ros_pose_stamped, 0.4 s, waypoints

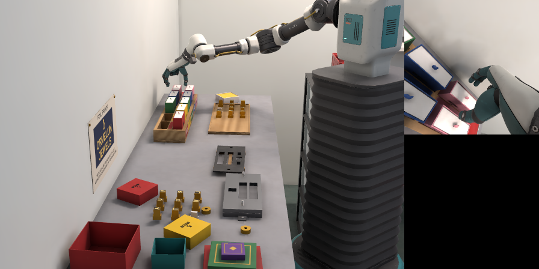R 376 -745 120, -19 -24 -95, 79 -62 -1, 66, tips 14 7 125, 24 88 126, 6 88 126, -10 41 64, -21 39 59. Base. Camera 1690 1301 738, -55 -77 -34, -81 58 0
pose: {position: {x: 0.3758, y: -0.7446, z: 0.1198}, orientation: {x: 0.888, y: 0.433, z: -0.140, w: 0.064}}
gripper: {position: 0.0660}
thumb: {thumb_x: 0.0145, thumb_y: 0.0067, thumb_z: 0.1252}
index: {index_x: 0.0239, index_y: 0.0877, index_z: 0.1260}
middle: {middle_x: 0.0065, middle_y: 0.0876, middle_z: 0.1258}
ring: {ring_x: -0.0098, ring_y: 0.0409, ring_z: 0.0642}
little: {little_x: -0.0209, little_y: 0.0386, little_z: 0.0586}
base: {forward: 0.0000, left: 0.0000, turn_left: 0.000}

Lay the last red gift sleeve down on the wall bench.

pose: {position: {x: 0.4137, y: -0.6670, z: 0.1390}, orientation: {x: 0.795, y: 0.600, z: -0.083, w: 0.041}}
gripper: {position: 0.0960}
thumb: {thumb_x: 0.0156, thumb_y: -0.0119, thumb_z: 0.1237}
index: {index_x: 0.0239, index_y: 0.1056, index_z: 0.1247}
middle: {middle_x: 0.0065, middle_y: 0.1062, middle_z: 0.1250}
ring: {ring_x: -0.0098, ring_y: 0.0407, ring_z: 0.0655}
little: {little_x: -0.0205, little_y: 0.0387, little_z: 0.0590}
